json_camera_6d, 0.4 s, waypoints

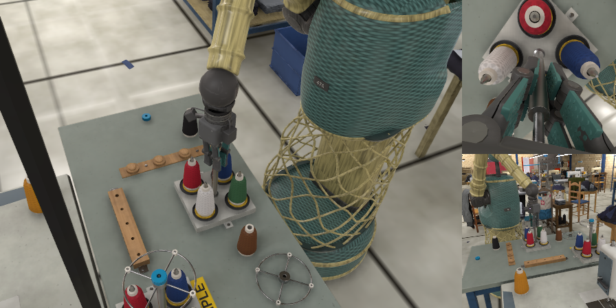R -39 14 1128, -6 70 71, 65 -52 56, 12. Base. Camera 980, 6 -70 -71
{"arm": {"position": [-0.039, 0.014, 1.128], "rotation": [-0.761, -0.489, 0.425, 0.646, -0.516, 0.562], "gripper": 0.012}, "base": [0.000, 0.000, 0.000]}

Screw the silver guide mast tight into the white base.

{"arm": {"position": [-0.039, 0.014, 1.126], "rotation": [-0.308, -0.689, 0.656, 0.950, -0.181, 0.257], "gripper": 0.000}, "base": [0.000, 0.000, 0.000]}
